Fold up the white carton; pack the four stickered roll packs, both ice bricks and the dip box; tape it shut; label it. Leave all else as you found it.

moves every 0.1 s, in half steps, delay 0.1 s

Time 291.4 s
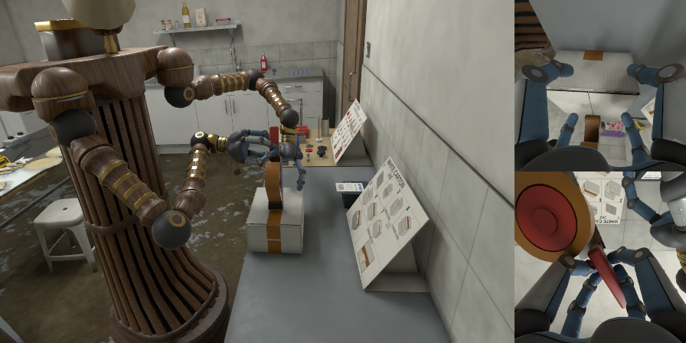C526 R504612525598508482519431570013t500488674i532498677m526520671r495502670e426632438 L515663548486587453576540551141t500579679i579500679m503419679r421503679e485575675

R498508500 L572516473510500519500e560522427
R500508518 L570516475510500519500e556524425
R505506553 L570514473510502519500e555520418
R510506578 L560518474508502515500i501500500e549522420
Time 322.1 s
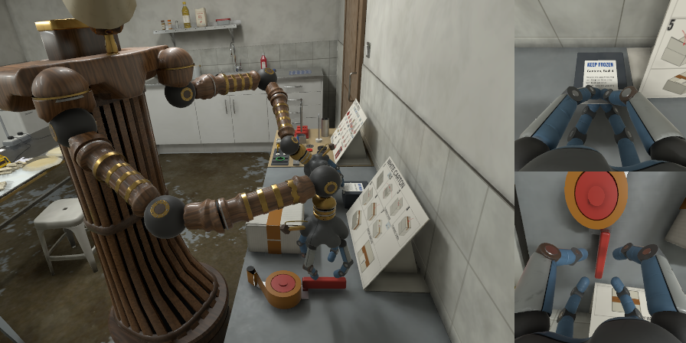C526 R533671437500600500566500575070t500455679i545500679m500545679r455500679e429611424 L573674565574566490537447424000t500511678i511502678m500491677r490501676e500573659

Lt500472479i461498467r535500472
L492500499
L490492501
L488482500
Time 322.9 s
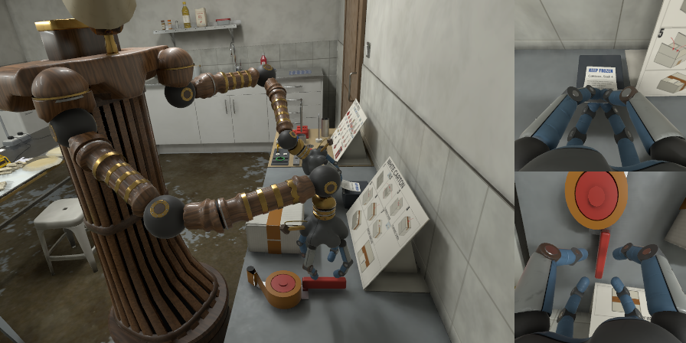C526 R533671437500600500566500575070t500455679i545500679m500545679r455500679e429611423 L570668566574567490537447423000t500510677i510501677m501491677r491500676e499568660

L482452500t501480487
L484454500
L490472501t501480486i470499478r523501484
L496490501t501480487
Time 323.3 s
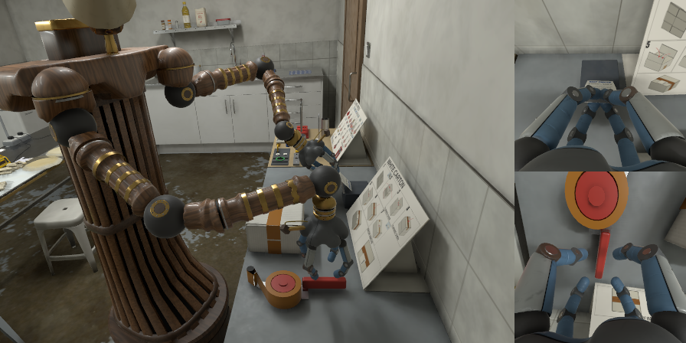C526 R533671437500600500566500575070t500455679i545500679m500545679r455500679e429611423 L567658566574567490537447423000t500511678i510501677m501491677r490500677e497560662

Lt501480487m498525483
Lt501480486i470500477r522501485
L496496499t501479486i472499480
R496490499e505490505 L496488499t501479486e505496495
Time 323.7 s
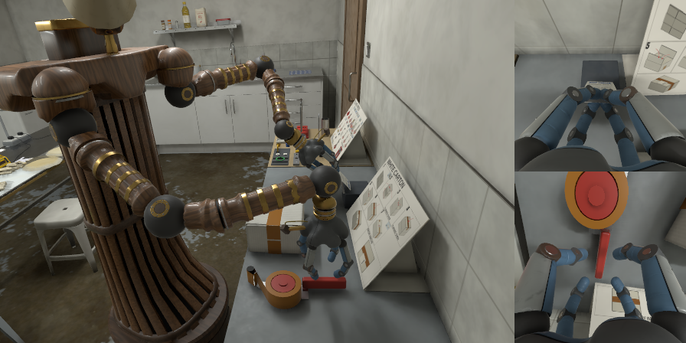C526 R533671437500600500566500575070t500455679i545500679m500545679r455500679e429611423 L567658566573567490537448423000t500511678i510501677m501491677r490500677e497559662

R496478499e505478505 L498476500e505484495
R498464500e505464505 L498464500e505470495
R498452500e507456505 L496454499t501479486e505460495
R496446499e507454505 L496446499t501479486e503454494
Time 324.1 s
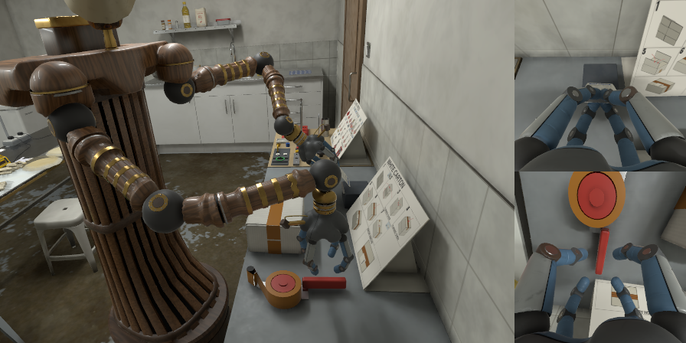C526 R533666437500600500566500575070t500455679i545500679m500545679r455500679e429607423 L567652566574567490537448423000t500511678i510501678m501491677r490500677e497554662

R496454499e505456505 L498452500t501479486e505458495
R496460499e505458507 L498460500t501479486e505464495
R498458500e507456507 L498458498t502479486e505464495
R498458500e507456505 L498456500t502479486m497525483e505464495
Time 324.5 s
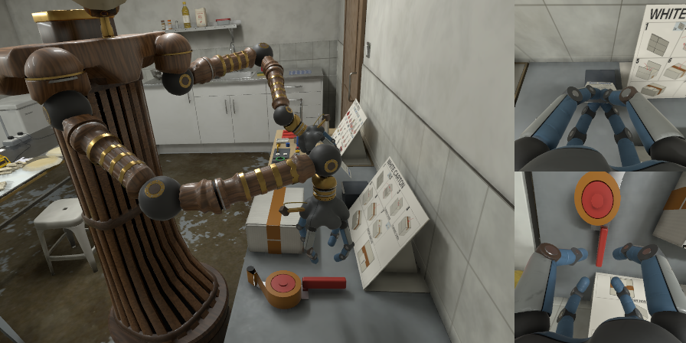C526 R533655437500600500566500575070t500455679i545500679m500545679r455500679e429597423 L567642566573567490537448423000t500510678i510501678m501491677r490500677e496544662

R496462499e505458505 L496460499t502479485e505466495
R496460499e505458505 L496460499t502479485e505466495
R496458499e507458507 L496458499t502479485r522502485e505464495
R496458499e507456507 L496458499t502479485e505462495
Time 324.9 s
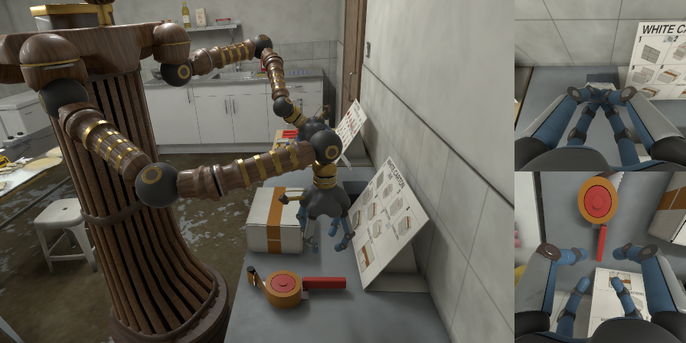C526 R533646437500600500566500575070t500455679i545500679m500545679r455500679e429588423 L567633566574567490537448423000t500510678i510501678m501491677r490500677e496535662

R498464500e505456507 L498464500t502479485e507468493
R498476500e505466507 L498476500t502479485e507480493
Lt502479485
R496498499 Lt502479485
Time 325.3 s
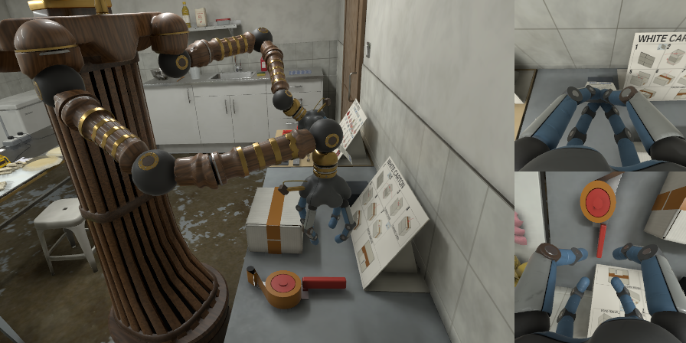C526 R533640437500600500566500575070t500455679i545500679m500545679r455500679e429580423 L567626566573567490537448423000t500510677i510501678m501491677r490500677e497528662

Lt502479485
Lt502479485
Lt502479485
R493498507502502500500t500503500i496500500m500497500r503500500 L490496497500504500500t502479485
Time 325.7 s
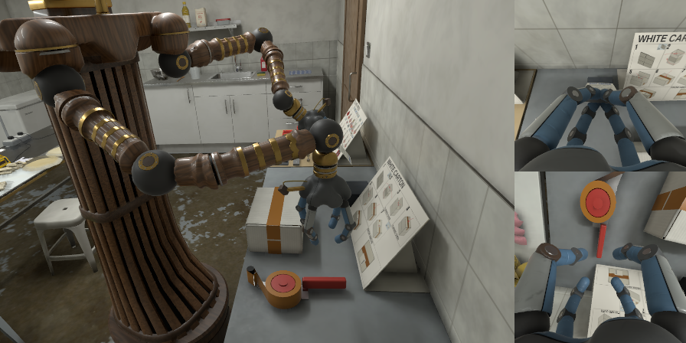C526 R533640437500600500566500575070t500455679i545500679m500545679r455500679e429580423 L567627566573567490537448423000t500510677i510501678m501491677r490500677e497528662

R481500536506504499500t500508500i491500500m500492500r508500500 L471502490497522506500t502478485
R469504567512506498500t500511500i488500500m500489500r512500500 L450508483494540511500t502478485
R462504578514508500500t500511500i488500500m500488500r512500500 L440508480491550511500t502477484i470499478m497526482r524502484
R462504578516508500500t500512500i487500500m500488500r512500500 L438510480489552511500t502474481i466499473m497530477r527502480
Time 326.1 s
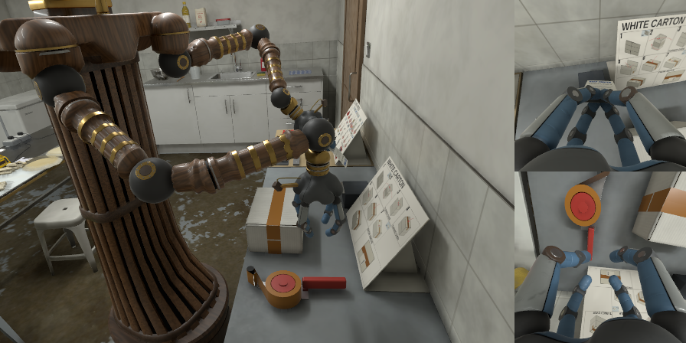C526 R529641447501600506569495572052t500465679i535500679m500537679r464500679e426585423 L560628563566570473523447418000t500510678i510501678m501491677r490500677e493524666

R466506578516508500500t500501500i497500499m500498499r502500499 L442512478489552509500t502472478i463499469m497534473r531502476
R466506576516508500500t500509496i486500493m500487494r514500494e484536514 L445512475489552509500t502471477i461499467m497535471r533502474
R464506576516508500500t500503500i497500500m500497500r503500500e482536514 L445512473487552506500t502471478m497535472
R464506576516508500500e482538516 L445510471483550504500t503472478i462499468r532502475
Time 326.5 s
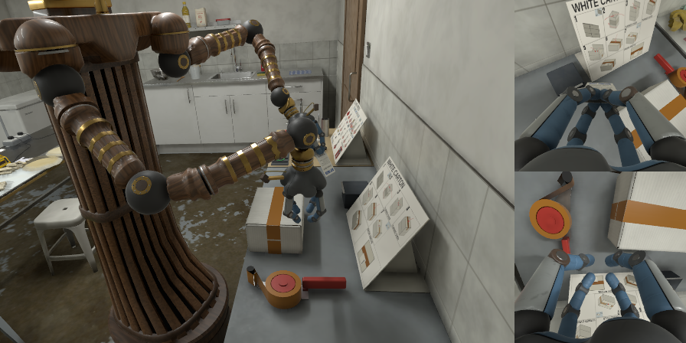C526 R521642465502598517573487566031t500474677i523500676m500525676r476500676e421594425 L547631556546570446494441419000t500510677i510501677m500491677r490500677e486519672

R464506578516508500500t500500502m500501503r498500503 L448512469481550504500t503472478
R466506578516506500500t500508497i488500495m500489495r512500495 L448510465482550502500t503472478i461499467
R470510575516506500500t500517491i475500486m500475486r525500486 L451512459480550499500t503472478
R479516568514508500500t500498501i502500501m500501501r498500501 L455512456476550499500t503472478
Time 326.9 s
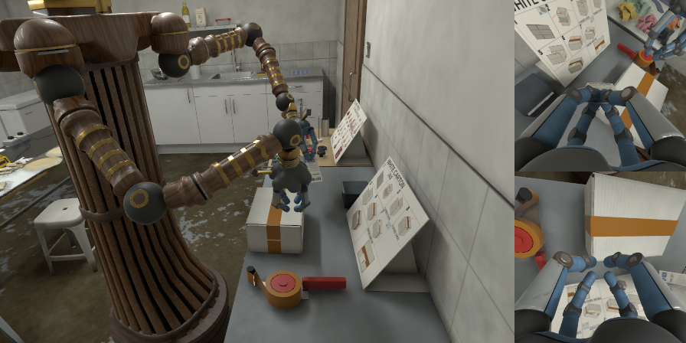C526 R514644483504596528577479560020t500480677i518500676m500520676r481500676e416604429 L535633548521562424467431435000t500510677i510501677m500491677r490500677e485522674

R490524557514506500500 L455512456474548499500t503472478i461499466e517580490
R498526544512504500500r487501507e500514514 L455512456476544497500t503472478m497534473e511596493
R501514524e500506512 L455510456479538491500t503472478e503600494
R497502506 L456510454484530486500t503472478i460499466r532502476e501588492
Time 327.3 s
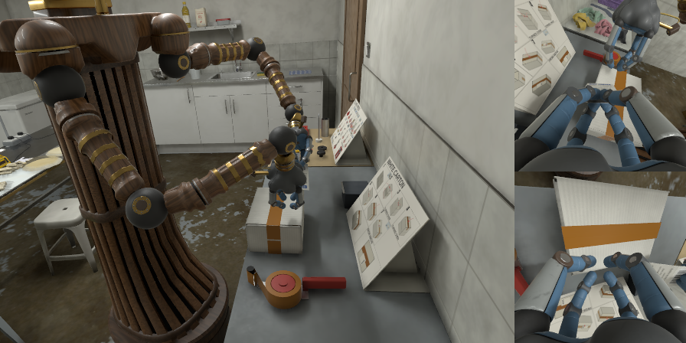C526 R512649495505593536580474555028t500476679i523500678m500523678r476500678e414611434 L525636538493547412447423463000t500510677i510501677m500491677r490500677e488538673

L458512448490520483500t503472478i460499465e502574488
Ri501500500 L467512443495512479500t503472478e509556481
L476514440497510475500t503472478
L483514445497510477500t503472478r531502476
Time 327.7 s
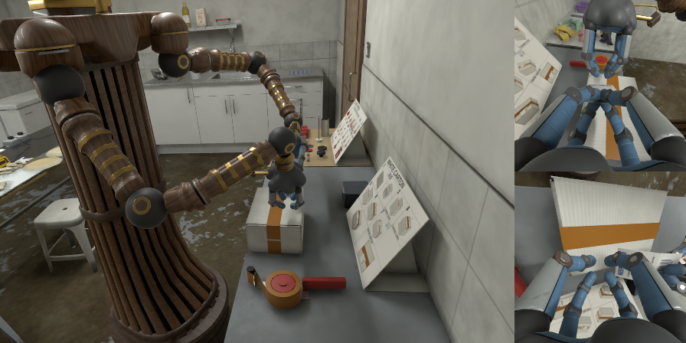C526 R512649496506593537580474554029t500475679i524500679m500524679r476500679e413611435 L517639526487542410432430477000t500510677i510501677m500491677r490500677e488554671

L492506469498506488500t503472478i460500464e509530481
L497500492t503472478m496534474
L498498502t503474480i465499472m496531477r528502480
Lt503479485i472499480m496524484r521503487
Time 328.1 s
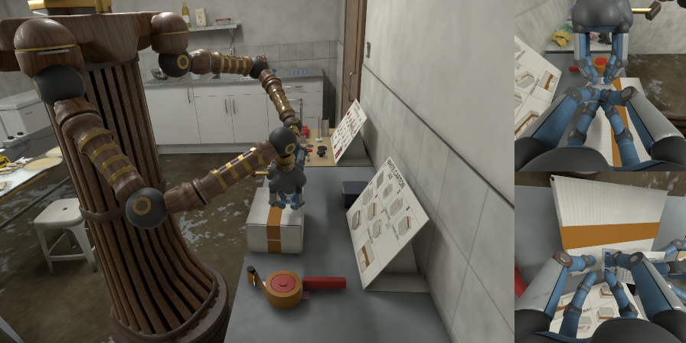C526 R512649496506593537580474554029t500475679i525500679m500524679r476500679e413611435 L516641520487542410426436481000t500510677i510501677m500491677r490500677e490559667

Lt503479485m496523484r520503487
Lt503478484
R498498498 L496498497t503478484r521503486
R498498498 L496498497t503478484
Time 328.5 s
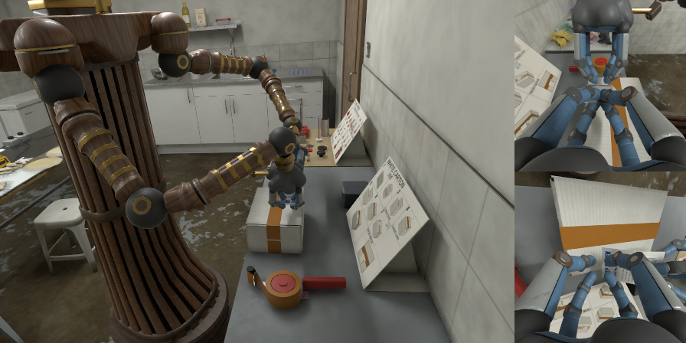C526 R512649495506593537580474554029t500475679i525500679m500524679r476500679e413611435 L516641520487542410426436481000t500510677i510501677m500490677r490500677e490559667

Lt503478484
Lt503478484
Lt503478484
Lt503478484
L496510497502500498500t503478484
L497528494506500499500t503478484
L498538502510500499500t503478484
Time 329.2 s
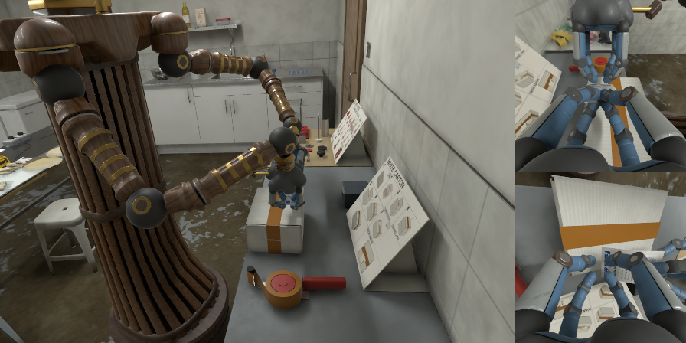C526 R512649495506593537580474554029t500475679i525500679m500524679r476500679e413611435 L516642520487543410426436480000t500510677i510501677m500490677r490500677e491559667

L502536516512500498500t503478484
L503534525515500496500t503477484
L501534524519500496500t503477484
L498536518523500497500t503476483i470499478m496525483r522503485
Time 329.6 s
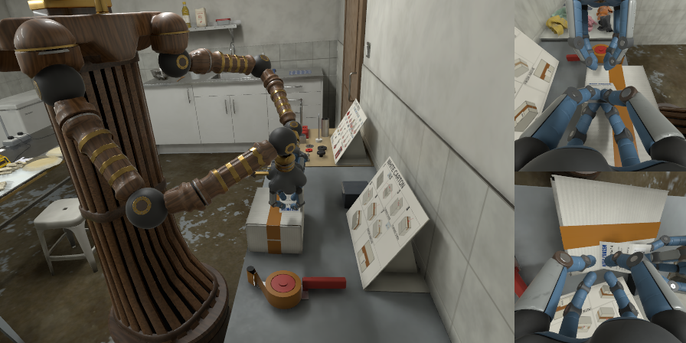C526 R512649495506593537580474554029t500475679i525500679m500524679r476500679e413611435 L517651523487550415425439475000t500510677i510501677m500490677r490500677e494557664

L498538512525500497500t503476483
R498500498 L499528506519500496500t503474480i466499474m496529479r526503482
Lt503471477i463499470m496533475r530503478
L498498502t503472479i465499472m496531477r528503480
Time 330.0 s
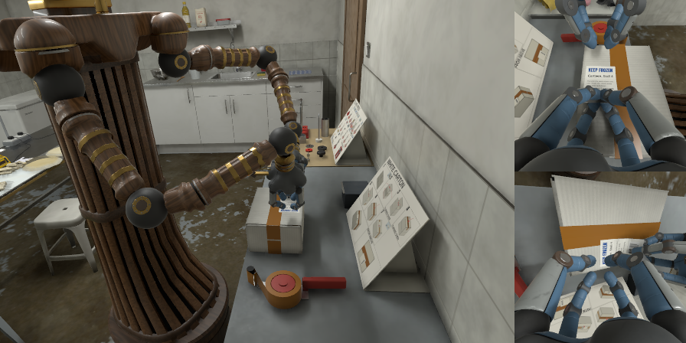C526 R512649495506593537580474554029t500475679i525500679m500524679r476500679e413611435 L517659526489563423424445466000t500510677i510501677m500491677r490500677e501546656

Lt503478484i472499479m496524484r520503486
Lt503478485i472499480m496523485r520503487
Lt503477484
R497502504 Lt503477484m496523484
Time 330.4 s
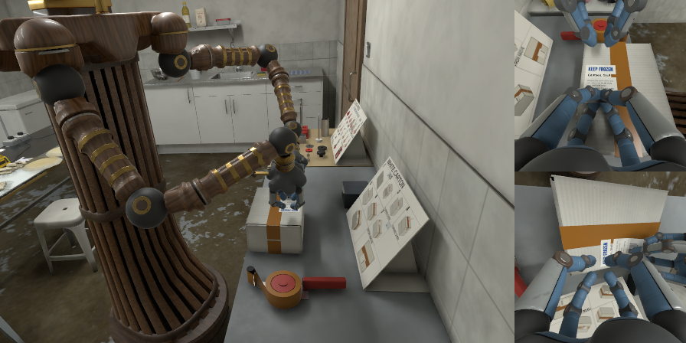C526 R512649495506593537580474555029t500475679i525500679m500524679r476500679e414611435 L517659527489564424423446466000t500510677i510501677m500490678r490500677e502545655

R501510526 Lt503477484
R502520549 Lt503477483
R503526557500502500500 Lt503477483
R503526553 Lt503477483
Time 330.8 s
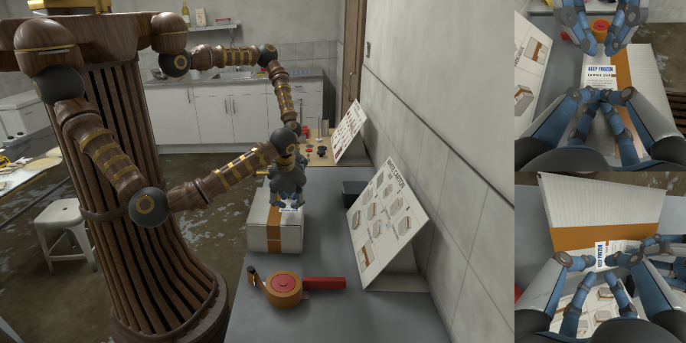C526 R513652501505593537580474554029t500475679i525500679m500524679r476500679e415612438 L517659526489564424423446466000t500510677i510501677m500490677r490500677e502545655

R501526538 Lt503477483
R499524522 Lt503477483
R499522510 Lt503477483
R498520502 Lt504477483
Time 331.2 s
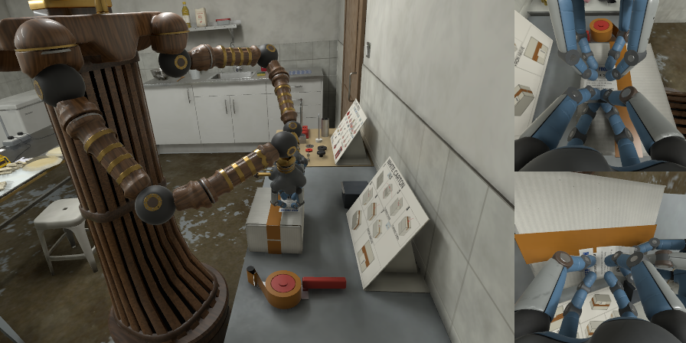C526 R514658510505593537580474554029t500475679i525500679m500524679r476500679e416614443 L517659527489564424423446466000t500510677i510501677m500490678r490500677e502545655

Lt504477483r520504487
R496508499 Lt504477483
Rr498498501 Lt504477483
Rt500496502 Lt504477483
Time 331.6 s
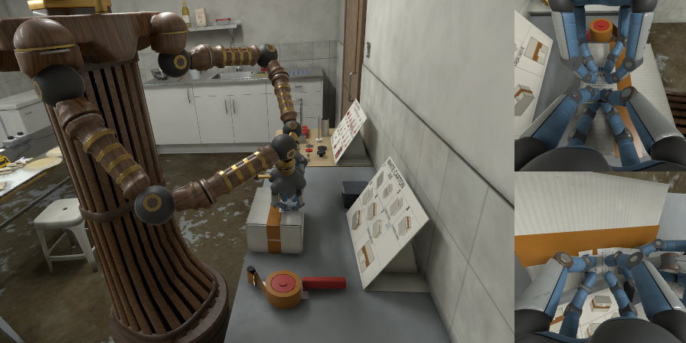C526 R514660510506593537580474554026t500478677i525500679m500524679r477501678e416615444 L517659527489564424423446466000t500510677i510500677m500490678r490500677e502545655

Lt504477483
Rt500495503r497497501 Lt504477483
Rt500494503 Lt504477483
L498492500t504477483
Rt500493503r497497502 L498488500t502483489i480500487m497517490r514503492
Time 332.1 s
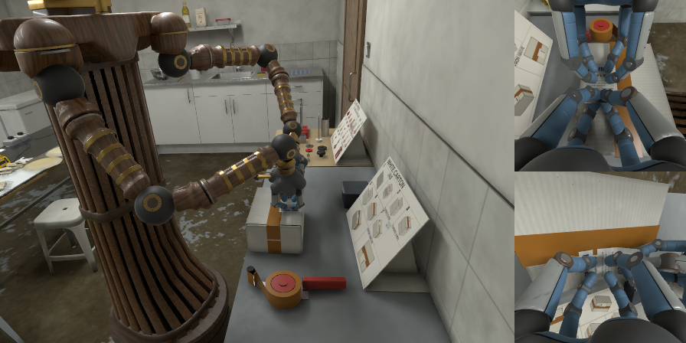C526 R514660510506593537580474554026t500478677i525500679m500524679r477501678e416615444 L517659527489564424423446466000t500510677i510500677m500490678r490500677e502545655

Rt500493504 Lt501495497i494500497m499505497r504501498
Rt500492504r496497502 Lt500501500i501500500m500499500r499500500
Rt500492504 Lr499500500
Rt500491504 Lt500501499i501500499m500499499r498500499
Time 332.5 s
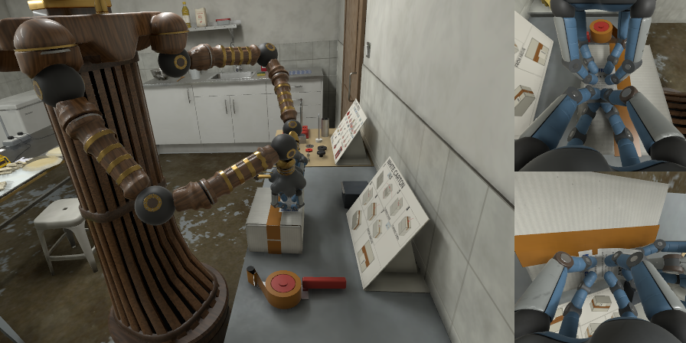C526 R514660510506593537580474554026t500478678i525500679m500524679r477500678e416615444 L517658526489564424423446466003t500512678i511501678m500489678r489500678e502544655

Lt500502499i501500499m500498499r498500499
Rt500491504r495498502 Lt500504500i505500500m500495500r494500500
Rt500490504 Lt500505501i505499501m500495501r492501502
Lt500504501i505499501m500495501r491501502
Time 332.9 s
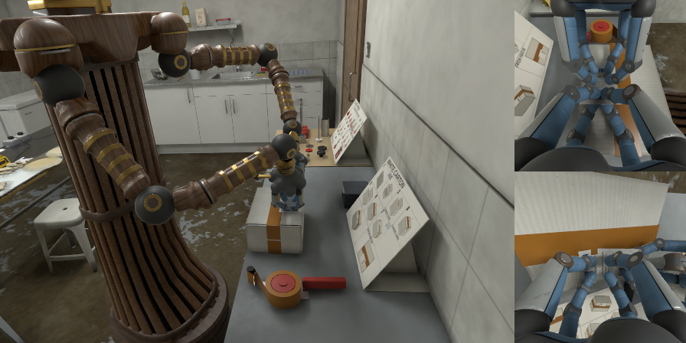C526 R514660510506593537580474554027t500477678i525500679m500524679r476499678e416615444 L517658526489564424423446466009t500515677i514501678m500486678r487499677e502544655

Rt500490504r495499502 Lt500503501r492501503
Rt500490504 Lr494501502
Rt500490504 L497494504i501500500
Rt500489504r495500502 L499492508r497502501
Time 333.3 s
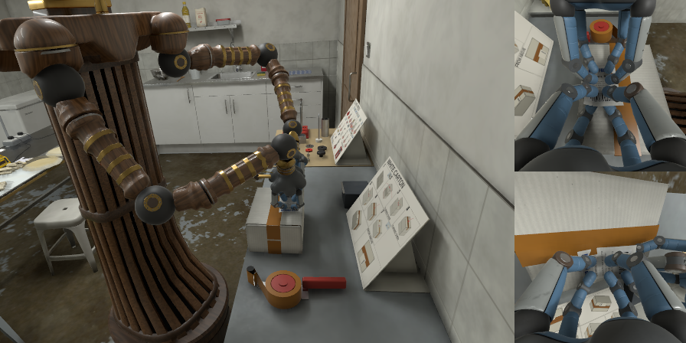C526 R514660510506593537580474554028t500476678i525500679m500524679r476499679e416615444 L517658527489564424423446466019t500519679i519500679m499481679r479499679e502544655

L500494514
Rt500489505r494500503 L501494524
L504494533r502499499
Rt500489505 L506490543r504498498e487486519
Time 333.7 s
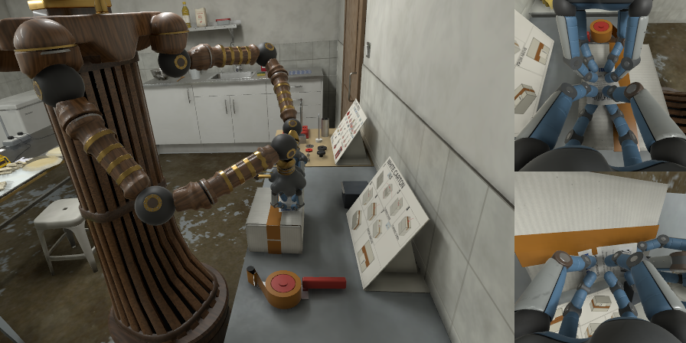C526 R514660510506593537580474554028t500476678i525500679m500524679r476500679e416615444 L517657529489564424423446466019t500519679i519500679m499481679r474502681e500544658

L507484553r505499499e480482528
L508480560502500500500r504499499e471484539
L509470568e468472542
L508464566504502501500e467466540
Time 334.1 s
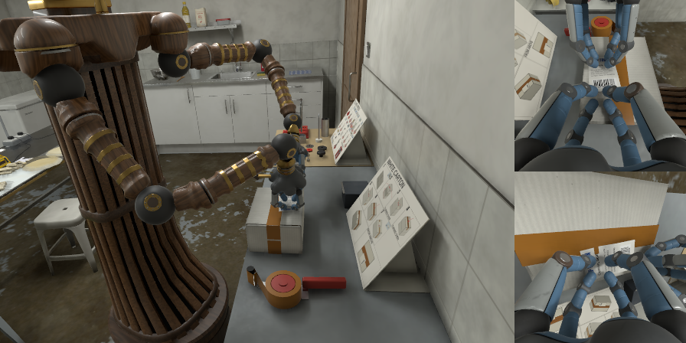C526 R514659510506593537580474554029t500475679i525500679m500524679r475500679e416615444 L519654541489564424423446465019t500519679i519500679m499481679r479500679e495539666

Rt500489505 L503476539
hold
L500500498500500500500
L500500498
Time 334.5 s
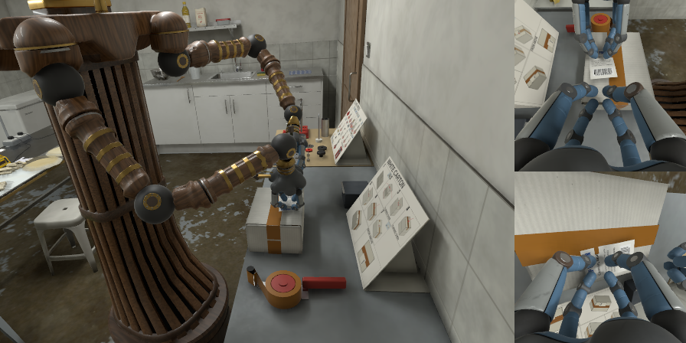C526 R514659510506593537580474554028t500476679i525500679m500524679r475500679e416614444 L520650550489565425423446465019t500519679i519500679m499481679r480500679e490535671

Rr496499501
Lt500501500i501500500
R496504499 L500486514502500498500t500506500i506500500m501494500r494500500
R496494499 L503466537508500499500t500512500i512500500m501488500r489500500
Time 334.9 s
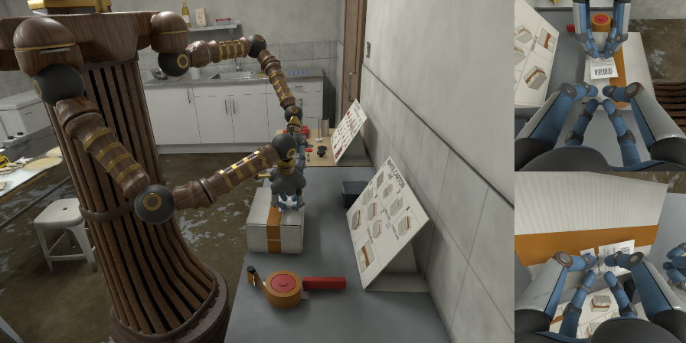C526 R514659510506593537580474554028t500476679i525500679m500524679r474500679e416614444 L521650550489565425423446465019t500520679i519500679m499481679r480500679e490535671

R496484514t500490504 L505454553510500499500t500516500i516500500m500484500r484500500
R496476532t500493502r502500499e520492505 L505450555510500497500t500517500i518500500m500482500r482500500
R496482546t500502499r503501499 L505452555510500497500t500517500i519500500m500481500r481500500
R498498546t500508497r503501499 L507452555508500499500t500517500i519500500m500481500r481500500
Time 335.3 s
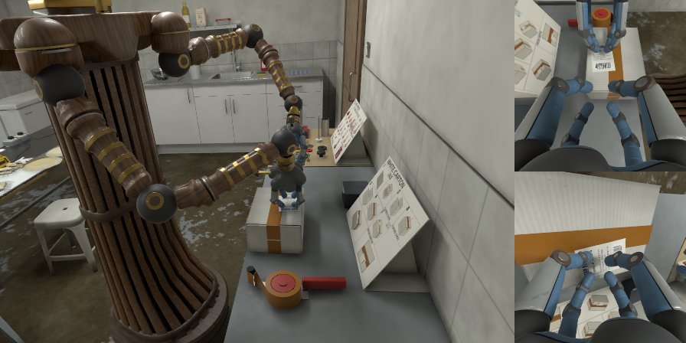C526 R514656514506593537580474554038t500466683i525500679m500524679r472499680e418613444 L522641561490570430423450461052t500537679i535500678m500465678r465500679e485521674

R498512534t500508496 L507452555508502499500t500517500i519500500m500481500r481500500e470454516
R498518514t500506497 L507454555510502499500t500512500e470460514
R498518502r501500500 L505466539508500499500e478478511
R496516497t500501500
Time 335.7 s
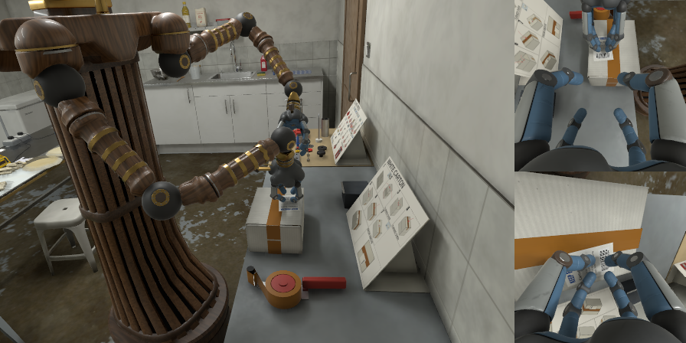C526 R514658521506593537580474554030t500474679i525500679m500524679r474500679e420614447 L524631574491576435422454458095t500558679i557500678m500443679r443500679e478509678

R496510497
L498500498
R500502500
R500490500t500496502r499498501
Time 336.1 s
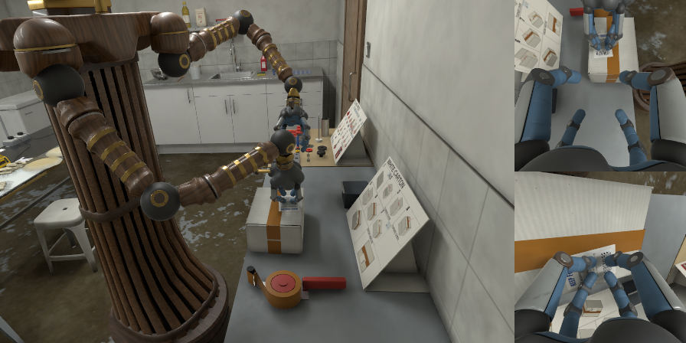C526 R514660521506593537580474554026t500478678i525500679m500524679r476501678e419614448 L524629576491577436422455457099t500560679i559500678m500441679r441500679e476508678

R498480512r498498501
R498472528t500499501r499499500
R499482540t500501500
R499500542r500501499
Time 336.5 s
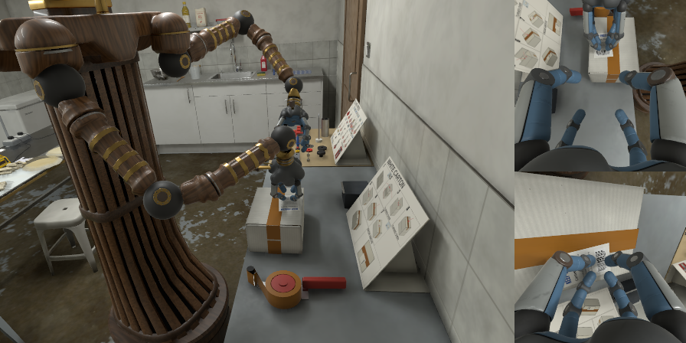C526 R514656524506593537580474554030t500474679i525500679m500524679r475499679e421613449 L525630576491576436422455457099t500560679i559500678m500441679r441500679e476508678

R498512530r500501500
R499516510
R498516502
R496516499
